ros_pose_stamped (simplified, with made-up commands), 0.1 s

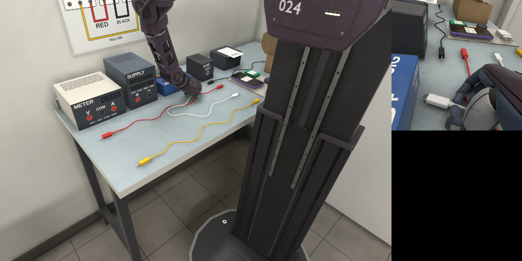R -171 -488 783, -27 -40 -87, -82 57 0, 0, tips 14 30 90, 16 44 92, 5 37 55, -8 35 50, -18 33 45. Base. Camera 528 128 1322, -60 -50 -62, -65 76 2
pose: {position: {x: -0.1710, y: -0.4875, z: 0.7834}, orientation: {x: 0.449, y: -0.857, z: 0.118, w: 0.222}}
gripper: {position: 0.0000}
thumb: {thumb_x: 0.0141, thumb_y: 0.0302, thumb_z: 0.0904}
index: {index_x: 0.0162, index_y: 0.0444, index_z: 0.0915}
middle: {middle_x: 0.0054, middle_y: 0.0368, middle_z: 0.0554}
ring: {ring_x: -0.0083, ring_y: 0.0346, ring_z: 0.0499}
little: {little_x: -0.0176, little_y: 0.0333, little_z: 0.0454}
base: {forward: 0.0000, left: 0.0000, turn_left: 0.000}

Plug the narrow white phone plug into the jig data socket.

pose: {position: {x: -0.1789, y: -0.4858, z: 0.7897}, orientation: {x: 0.509, y: -0.824, z: 0.127, w: 0.216}}
thumb: {thumb_x: 0.0148, thumb_y: 0.0333, thumb_z: 0.0891}
index: {index_x: 0.0163, index_y: 0.0423, index_z: 0.0903}
middle: {middle_x: 0.0054, middle_y: 0.0367, middle_z: 0.0568}
ring: {ring_x: -0.0082, ring_y: 0.0344, ring_z: 0.0498}
little: {little_x: -0.0172, little_y: 0.0335, little_z: 0.0455}
base: {forward: 0.0000, left: 0.0001, turn_left: 0.000}
